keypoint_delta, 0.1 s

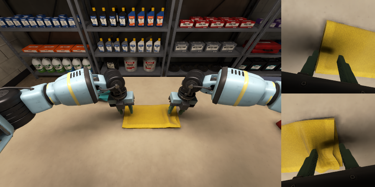R 180 475 330, -12 99 0, 99 12 0, 49. L -74 471 330, 13 99 0, 99 -13 0, 43. Base. Head 0 46. Camera 1338, 0 72 70, 100 0 0

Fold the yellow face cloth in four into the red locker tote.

R502507499 L498507499 B500500500
